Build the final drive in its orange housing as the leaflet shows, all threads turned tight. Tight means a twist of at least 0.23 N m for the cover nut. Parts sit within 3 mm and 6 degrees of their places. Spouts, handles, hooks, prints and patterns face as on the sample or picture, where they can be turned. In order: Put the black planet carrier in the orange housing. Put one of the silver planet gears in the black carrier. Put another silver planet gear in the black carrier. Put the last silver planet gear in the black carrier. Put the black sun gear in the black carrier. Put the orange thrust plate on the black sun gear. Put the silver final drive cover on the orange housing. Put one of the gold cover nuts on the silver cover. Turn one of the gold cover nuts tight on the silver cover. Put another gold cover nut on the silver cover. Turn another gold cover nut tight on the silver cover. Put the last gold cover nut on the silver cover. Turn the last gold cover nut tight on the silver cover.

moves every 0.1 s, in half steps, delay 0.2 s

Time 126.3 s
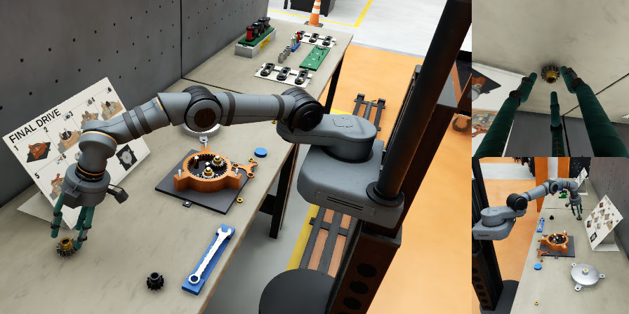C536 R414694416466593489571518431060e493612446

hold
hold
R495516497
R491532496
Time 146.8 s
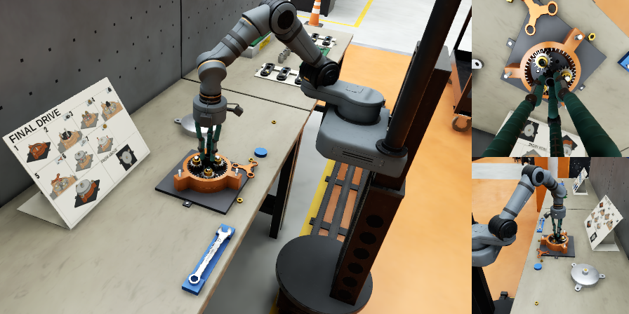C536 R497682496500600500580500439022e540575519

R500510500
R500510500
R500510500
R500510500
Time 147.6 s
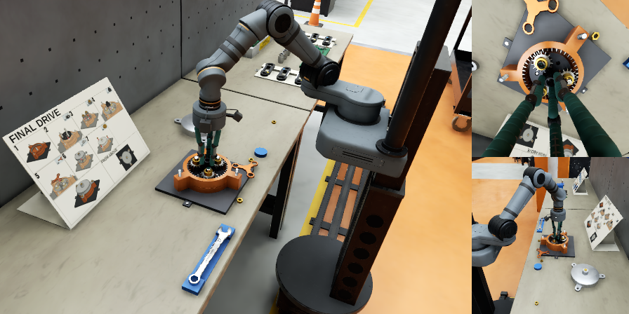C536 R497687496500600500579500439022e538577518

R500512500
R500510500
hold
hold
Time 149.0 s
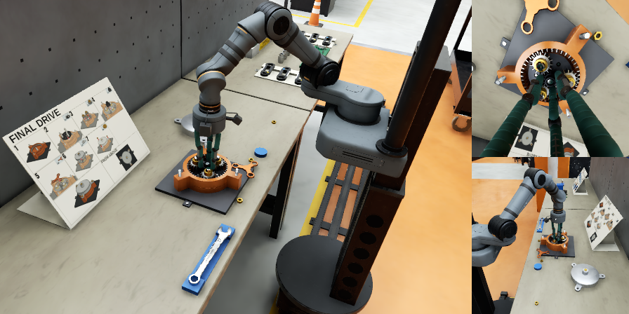C536 R497687496500600500579500439030e538577518

R556440523500486500500
R579472535500480500500
R592508541500476498500
R594534542500472498500
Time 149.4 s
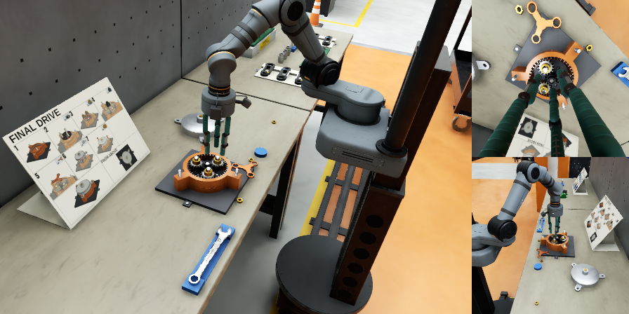C536 R507675500499600500585501448040e550567525

R588548539502472498500
R579562535502474498500
R565570528500474498500e507522503
R538566517500478498500e490530492
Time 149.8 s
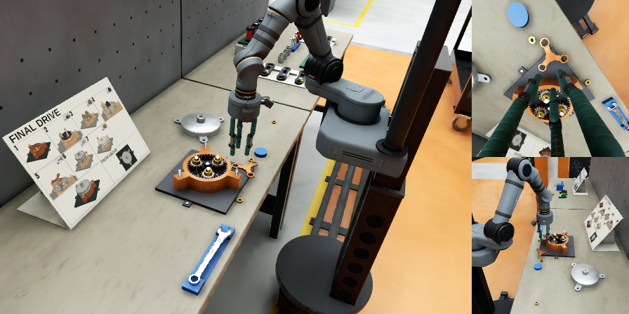C536 R527685509499600500594501466040e557565529

R514554507500486498500
R500532500500494498500
R498510498500498500500
hold
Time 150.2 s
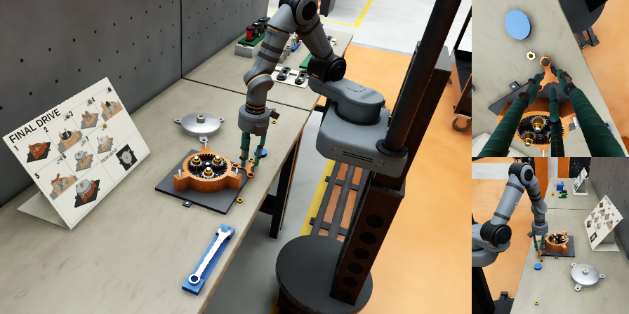C536 R532697511500600500598500478040e554571527

hold
hold
R498504500
R498510500
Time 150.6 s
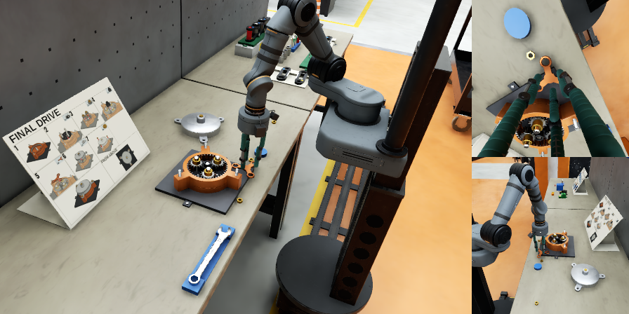C536 R532697511500600500598500478040e555571527

R496512501
R496510501
R498510500
R500512500
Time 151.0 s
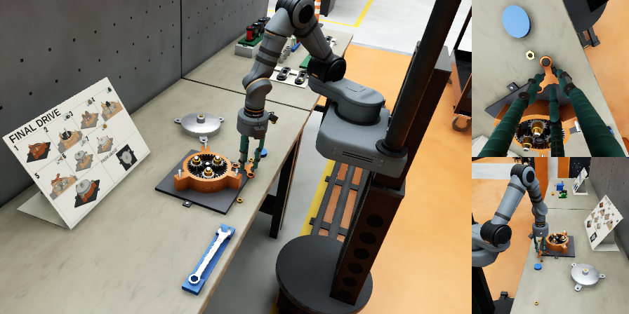C536 R531699511500600500598500478040e553572526

R500512500
R500508500500500500482
R500504500
R500502500
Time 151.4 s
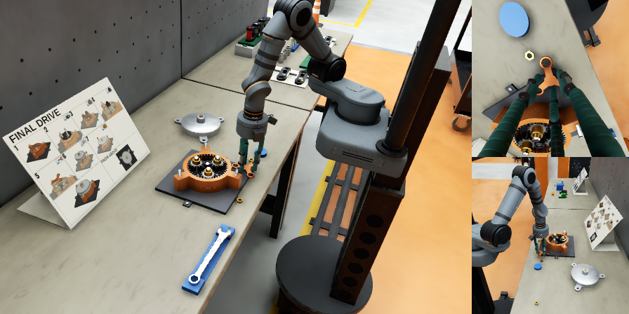C536 R531701511500600500597500478040e552574525

hold
hold
hold
R500500500500500500495
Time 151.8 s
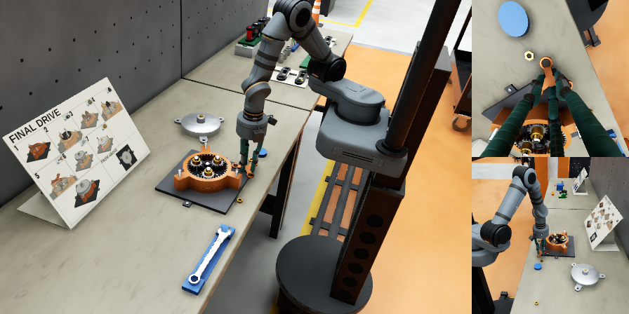C536 R531702511500600500597500478027e552574525

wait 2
R500474500
R498446500
R491422496500502500500
R480412490500506500500
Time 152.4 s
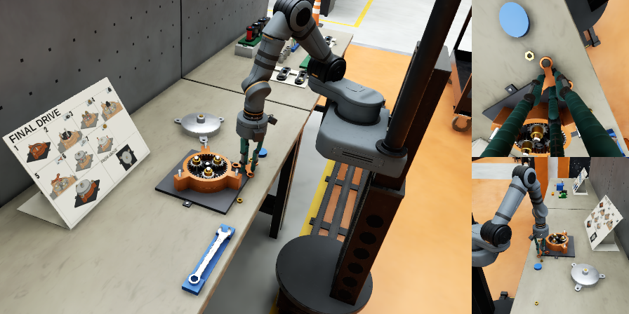C536 R531698511500600500597500478027e555570527

R455418478500508500500
R434436468502510500500
R419460461502512500500
R410480457500510500500
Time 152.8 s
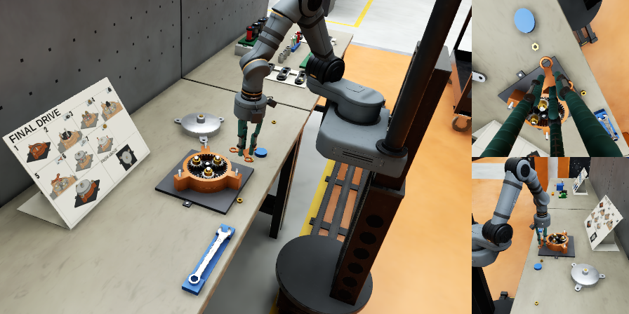C536 R524680508500600500596500473027e558564530

R408500457500510502500
R411514461500510502500
R433526471498510502500
R458532482
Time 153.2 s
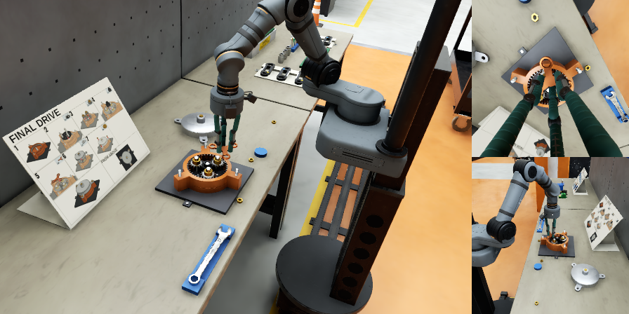C536 R505677499501600501594499465027e544571522

R482520491499502504500
hold
R500498500
hold
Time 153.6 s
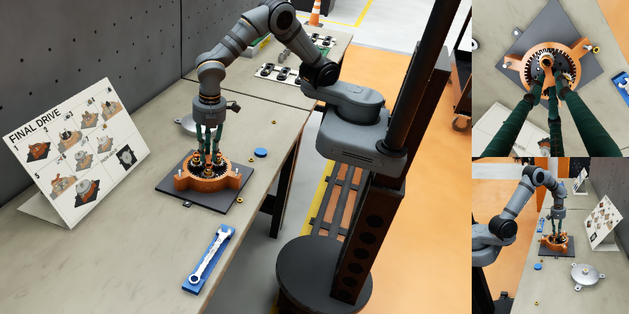C536 R497682496500600500592500462027e540575519

hold
R500504500498500500500
R502508500
R502510500498498500500
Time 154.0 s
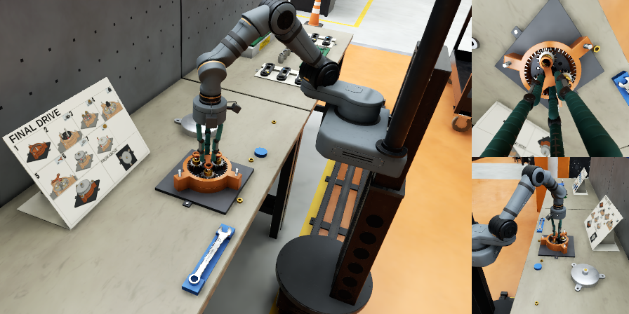C536 R497682496500600500592500462027e540575520

R500510500
R500510500
R500510500
R500510500
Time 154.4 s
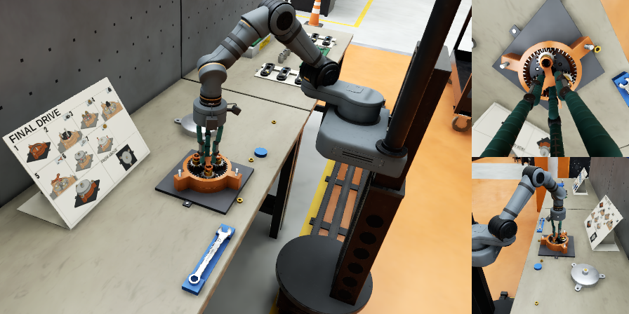C536 R497684496500600499593500463027e539576520

R502508500
hold
hold
hold
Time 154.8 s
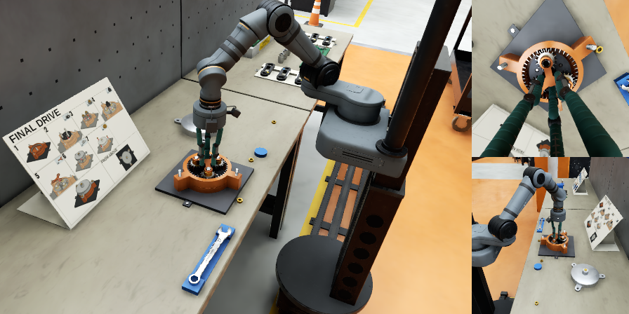C536 R497686496500600499593500463027e539577519

R500500500500500500510
R500500500500500500509
hold
hold
hold
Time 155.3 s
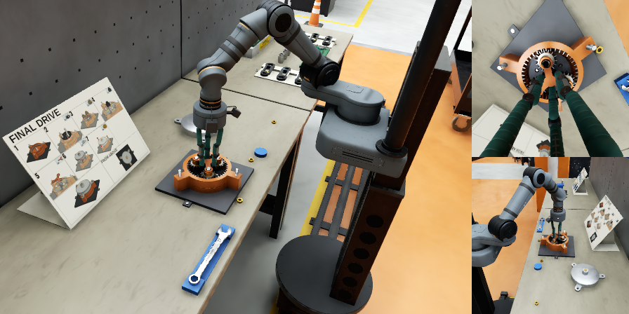C536 R497686496500600499593500463036e539577519

hold
hold
R501472504
R498448513500502500512
R495448546500506500500
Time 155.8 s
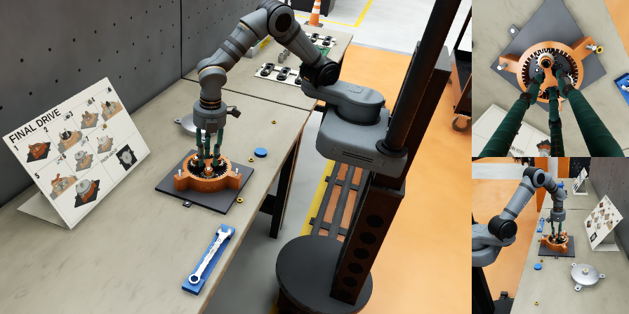C536 R497684496500600499593500462036e540576520

R490462580500512500500
R486476601500520500500
R484486605500524498500
R486494605500526498500
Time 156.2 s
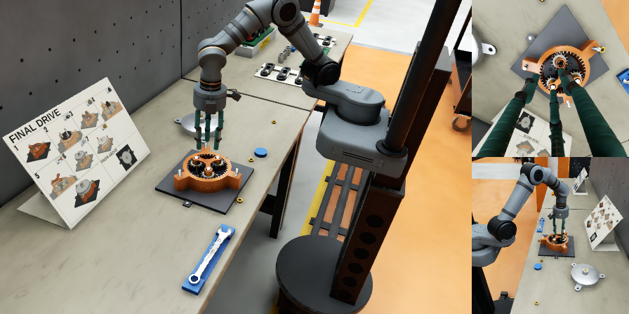C536 R495675511499600499589500454048e543570530

R486500603502526500500
R486504605502526500500
R484506605502524500500
R484510605502524500500
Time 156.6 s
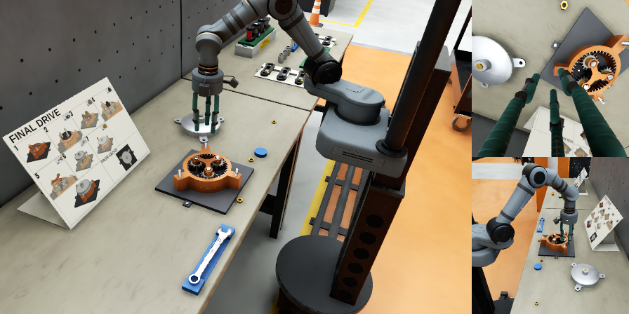C536 R492674534500600499578499438048e543570543

R486512603502526500500
R486516603500526500500
R486520603500526500500
R486528601502526502500
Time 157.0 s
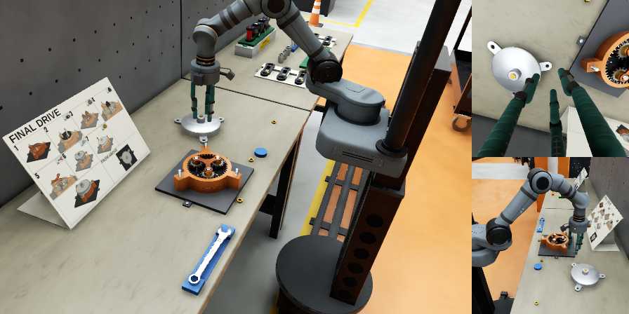C536 R489677557500600499565499424048e540574555

R486534595502524502500
R490536571502520500500
R494534542502514500500
R497522517
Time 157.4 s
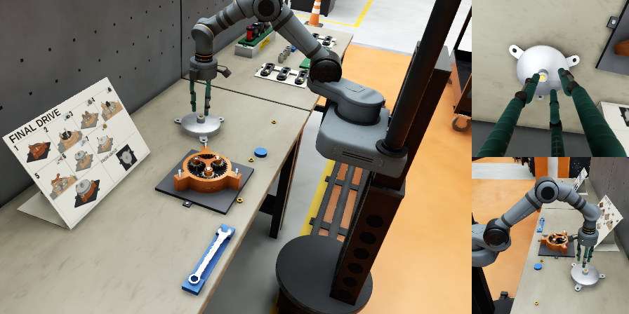C536 R487684577501600499550499413048e536581566

hold
R500500500500500502500
hold
hold
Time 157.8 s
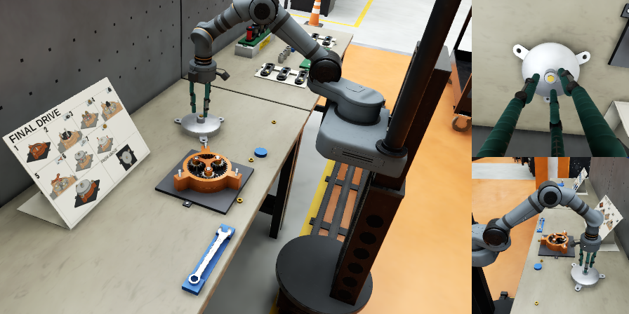C536 R486687579500600500547500412048e535582567

R498508498
R496516499e497514505
R496524501
R500526502
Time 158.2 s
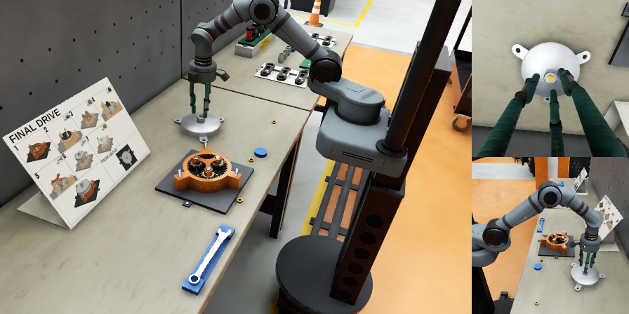C536 R486689579500600500547500412048e535584568

R500526500
R500524498500500500474
R500516500
hold
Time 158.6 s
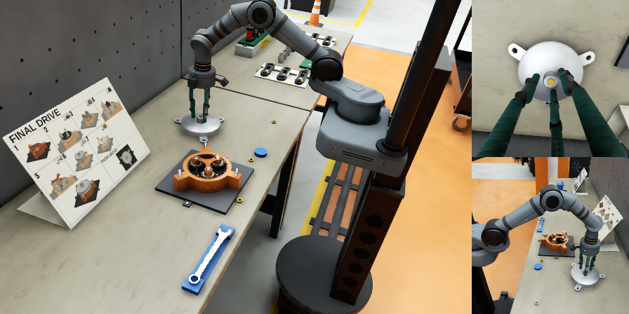C536 R486694579500600500547500412047e533587568

R500500500
hold
hold
R500474498
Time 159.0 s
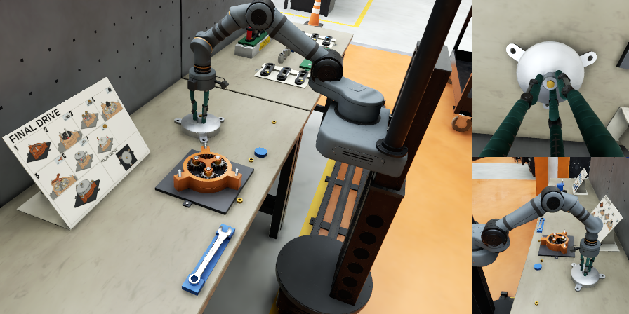C536 R486695579500600500547500412033e533588569

R501446494
R503420475500492502500
R509408451500484502500
R510416431500476500500
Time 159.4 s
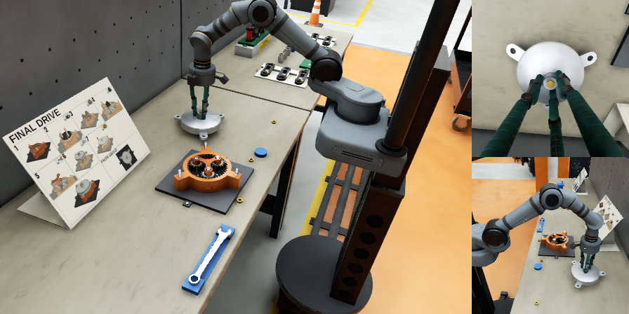C536 R486686577500600500549500413032e536582567

R510434418500470500500
R510448410500468500500
R514454407500468498500
R515462403500468500500
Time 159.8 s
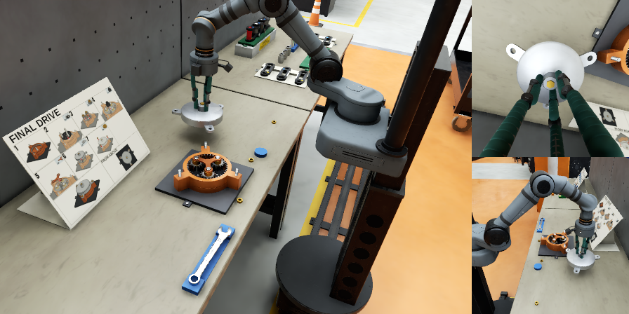C536 R488671560500600500567500425032e542572557

R515470401500468500500
R515474401500468500500
R513478402500468500500
R514484399500470498500
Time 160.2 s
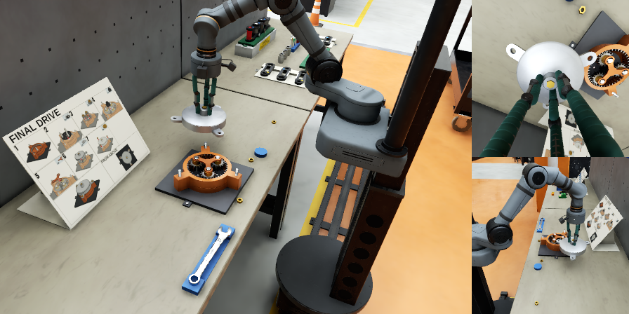C536 R491665539500600500583501444032e545568545

R516490399498470498500
R514496399498468500500
R515502401500468500500
R515512401500468500500
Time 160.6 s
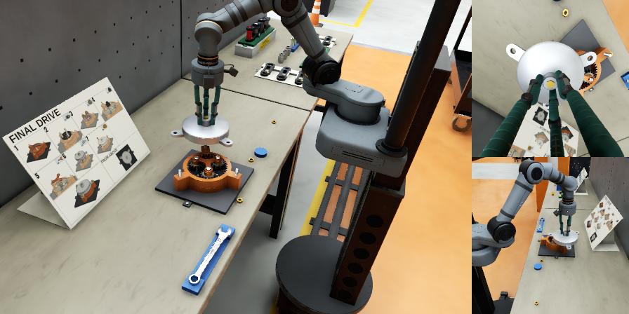C536 R494664517500600500594500466032e546567534

R512522408500470500500
R511530434498476500500
R507532464498482500500
R504520489
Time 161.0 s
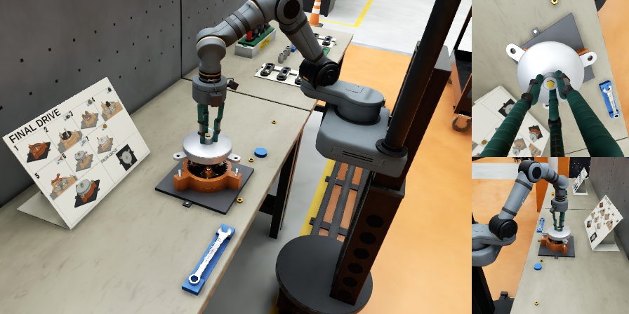C536 R496669497500600501599500487032e544569522

hold
R500494500
hold
hold
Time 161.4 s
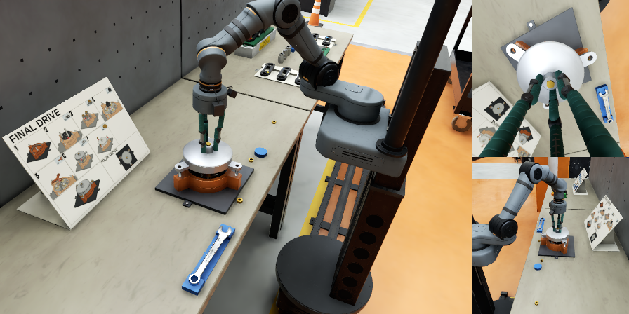C536 R497672496500600500600500491032e543571521

hold
hold
R503494504
hold
hold
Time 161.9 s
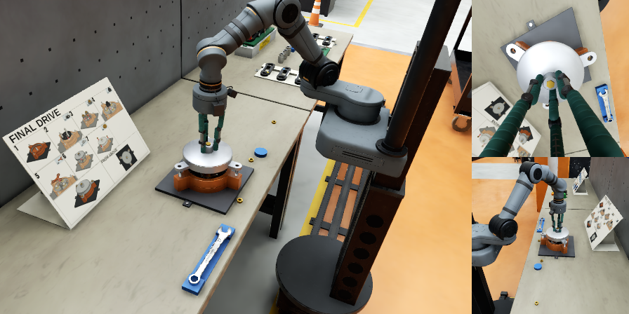C536 R497672496500600500600500491032e543571521

hold
R500496500
R500500498
R500502498
R502504500
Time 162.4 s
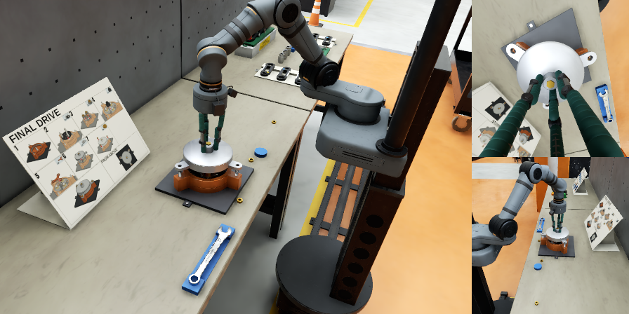C536 R497672496500600500600500491032e543571521

R502506500
R502506500
R502506500
R502506500
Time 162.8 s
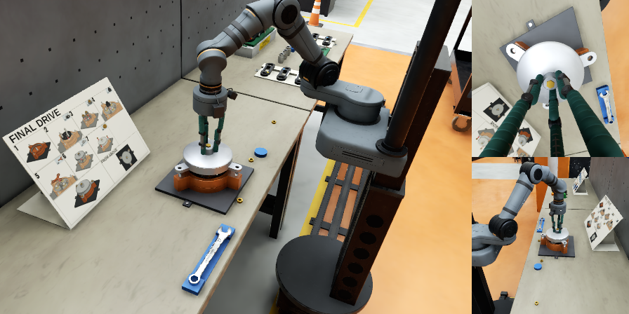C536 R497674496500600500600500491032e542572520

R502506502e498510502
R500506502
R500506500
R500506498
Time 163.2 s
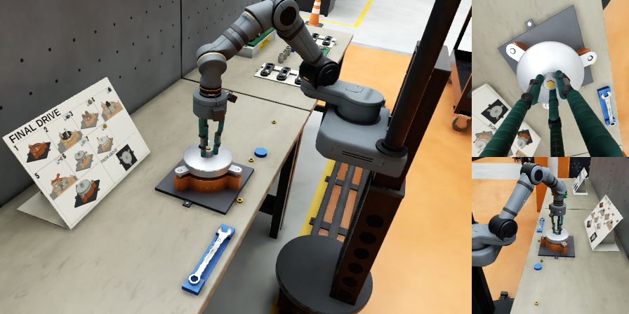C536 R497677496500600500600500491032e541574521

R502506500
R502506502
R502502502
R500498500
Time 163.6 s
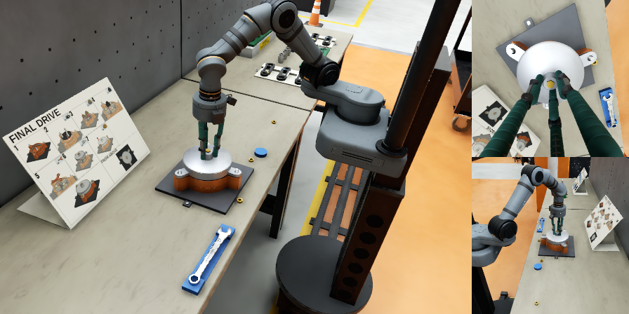C536 R497679496500600500600500491032e541574520

hold
hold
R500500500500498500510
R500498500500498500509
hold
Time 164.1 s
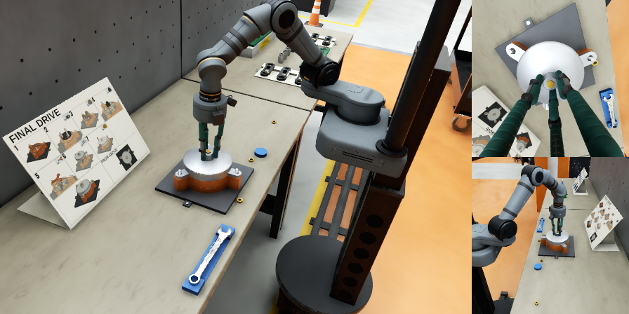C536 R497680496500600500600500491032e541575520

hold
hold
hold
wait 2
R500474500
